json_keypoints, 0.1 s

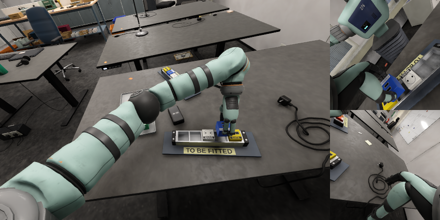R 516 -259 179, 0 0 -100, 100 0 0, 81, tips 13 -10 103, 18 89 104, 3 90 105. L 537 14 102, 0 1 -100, 93 36 0, 35, tips 13 -13 105, 17 -61 106, 3 -62 105. Base. Camera 232 37 500, 57 37 -73, 42 -90 -13
{"right": {"points": [516.0, -258.9, 298.9, 465.4, -258.9, 179.0, 566.0, -258.9, 178.7], "thumb": [12.6, -10.3, 103.3], "index": [17.8, 89.0, 104.3], "middle": [3.4, 89.6, 105.3]}, "left": {"points": [537.6, 13.0, 222.5, 563.1, 24.3, 102.5, 511.4, 4.1, 102.4], "thumb": [12.9, -13.4, 104.7], "index": [17.4, -61.5, 105.5], "middle": [2.8, -61.6, 105.4]}, "base": [0.0, 0.0, 0.000]}

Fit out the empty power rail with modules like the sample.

{"right": {"points": [515.9, -258.2, 299.1, 465.3, -258.4, 179.2, 565.9, -258.4, 179.0]}, "left": {"points": [536.8, 11.5, 218.4, 556.0, 19.1, 98.5, 517.7, 5.0, 98.4], "thumb": [14.8, -45.3, 94.8], "index": [16.9, -40.9, 99.6], "middle": [3.3, -49.3, 101.5]}, "base": [0.1, -0.1, 0.000]}
